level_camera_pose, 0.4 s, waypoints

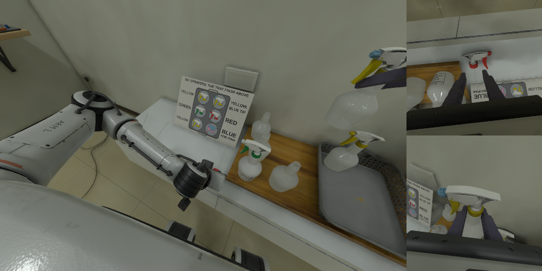R 455 180 349, 12 62 77, 99 1 -16, 36. L 37 509 261, 25 83 50, -90 2 43, 44. Base. Camera 995, 0 74 67, 100 0 0
R614545337512562577599501484036 L509627315525583550410502543044 B500500500

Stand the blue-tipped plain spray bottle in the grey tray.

R641546327518562577597500478030 L512636319527582551411500546044
